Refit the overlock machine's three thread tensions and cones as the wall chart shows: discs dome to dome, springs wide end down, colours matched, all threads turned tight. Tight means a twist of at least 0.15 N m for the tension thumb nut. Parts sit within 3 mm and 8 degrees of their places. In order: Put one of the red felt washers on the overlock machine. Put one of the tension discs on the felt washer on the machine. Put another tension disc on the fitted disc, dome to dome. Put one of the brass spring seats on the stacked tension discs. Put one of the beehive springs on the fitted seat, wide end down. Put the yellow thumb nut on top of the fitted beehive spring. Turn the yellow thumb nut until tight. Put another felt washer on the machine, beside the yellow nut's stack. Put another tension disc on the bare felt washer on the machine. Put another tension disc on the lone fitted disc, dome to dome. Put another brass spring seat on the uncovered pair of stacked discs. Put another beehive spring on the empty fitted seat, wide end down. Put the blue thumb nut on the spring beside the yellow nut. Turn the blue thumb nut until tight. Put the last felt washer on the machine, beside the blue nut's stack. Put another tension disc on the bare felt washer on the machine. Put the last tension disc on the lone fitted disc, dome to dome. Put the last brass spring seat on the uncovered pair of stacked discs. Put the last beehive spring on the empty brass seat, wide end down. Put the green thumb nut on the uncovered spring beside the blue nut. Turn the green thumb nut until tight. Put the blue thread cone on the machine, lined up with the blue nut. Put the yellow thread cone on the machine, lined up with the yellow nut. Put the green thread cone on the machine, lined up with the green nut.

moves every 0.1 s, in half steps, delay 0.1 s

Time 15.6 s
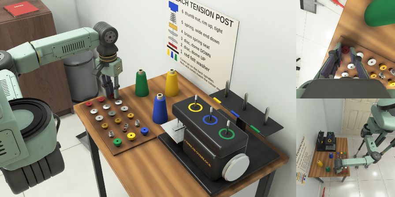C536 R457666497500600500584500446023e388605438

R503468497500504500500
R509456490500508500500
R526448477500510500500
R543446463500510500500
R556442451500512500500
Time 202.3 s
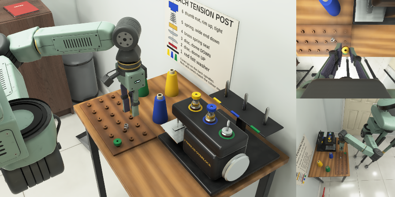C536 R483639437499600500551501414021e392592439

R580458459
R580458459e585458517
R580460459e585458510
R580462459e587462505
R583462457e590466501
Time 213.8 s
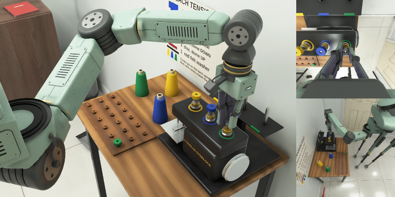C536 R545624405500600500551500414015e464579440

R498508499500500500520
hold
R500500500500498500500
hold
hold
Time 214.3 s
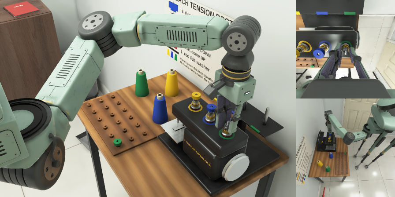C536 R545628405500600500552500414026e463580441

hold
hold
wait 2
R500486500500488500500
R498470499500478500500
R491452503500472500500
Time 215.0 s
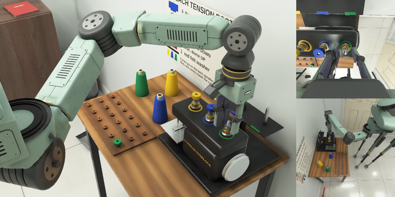C536 R545627405500600500553500415035e463579440

R476444509500472500500
R448450519500472500500
R420470527500472500500
R406496531500472500500e403488515
R406518531499472502500
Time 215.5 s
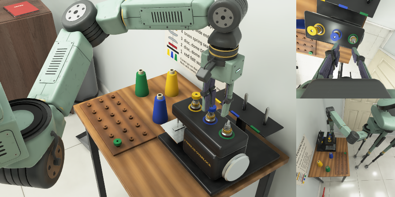C536 R535615408501600500574500433035e452572441

R406532531499472502500
R408540532499472502500
R411546530499472502500
R413548529499474502500
R416552528497474501500
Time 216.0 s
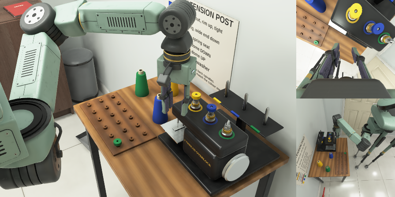C536 R510623417500600501589500455035e424575444

R416554528500472500500e402526485
R416558528500472500500e402526477
R416560526499472502500
R422562528499472502500
R424562526499472502500
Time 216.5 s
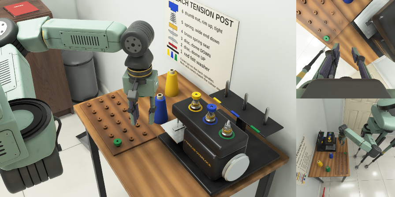C536 R487638424501600500598499479035e398584439

R429564524500472500500
R437564520500472500500
R451556514499474502500
R465548510499472502500
R483534507502472501500
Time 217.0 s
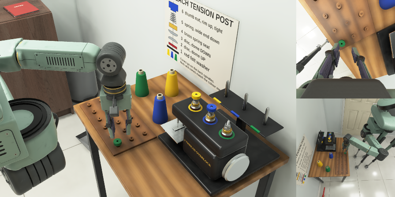C536 R471654430501600500600499503035e379593430

R494522504502474501500
R497510501500484500500
R500502500
hold
hold
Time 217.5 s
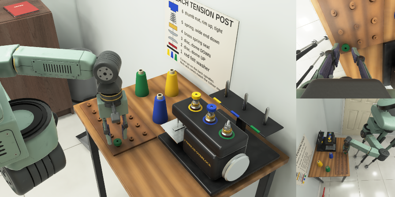C536 R467660431500600500597500523035e377594429

R500514500
R500528500
R500530500
R500522500
R501512498
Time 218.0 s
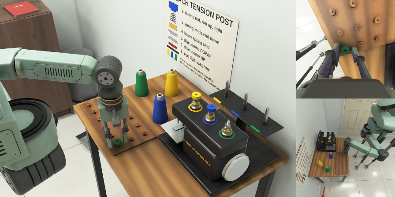C536 R467664431500600500597500522035e377596430

R500506500500500500482
R500502500
hold
hold
hold
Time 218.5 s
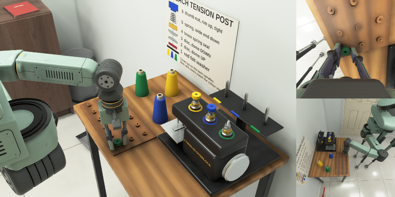C536 R467667431500600500597500522028e377597430

hold
hold
R500494500
R500484500
R504468499
R511456497500498500500
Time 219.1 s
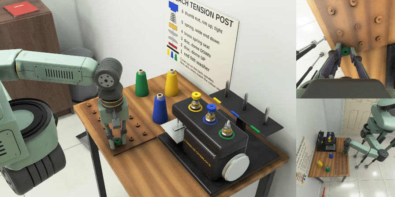C536 R468665431500600500597500522023e377596430

R530446491500488500500
R549440484500474500500
R566438479499468502500
R577436474500466500500
R584438472500466500500
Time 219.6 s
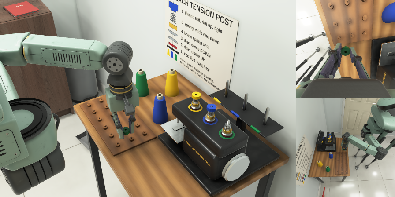C536 R477650428500600500593500537023e387586434

R582442474500468500500e588474532
R584442472499468497500e593488532
R586446473499466497500e595498530
R589448472500466500500e602490522
R587452471500468500500e604496516
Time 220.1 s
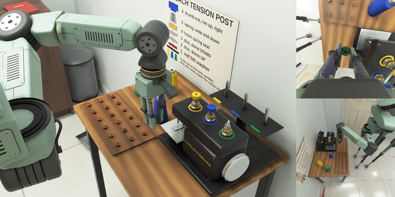C536 R498636421500600500579500562023e413578443

R587452471501468498500e599484504
R589454472501466498500e597474493
R591456472501466498500e601488492
R593460471501468498500e600490488
R589470472500468500500e591478477
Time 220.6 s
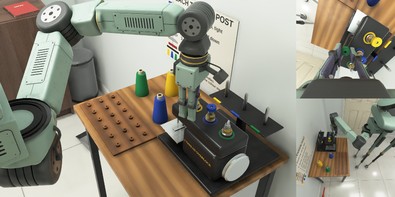C536 R524621412500600500553500585023e441574443

R583478472501466498500e583488476
R570494478501466498500e572512485
R553510485501468498500e554514490
R528520492501468498500e523506495
R509518497501468498500
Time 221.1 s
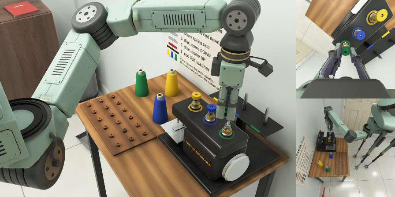C536 R544617406499600499525501597023e462574438

R500510500501480498500
hold
hold
hold
R500506500499486502500
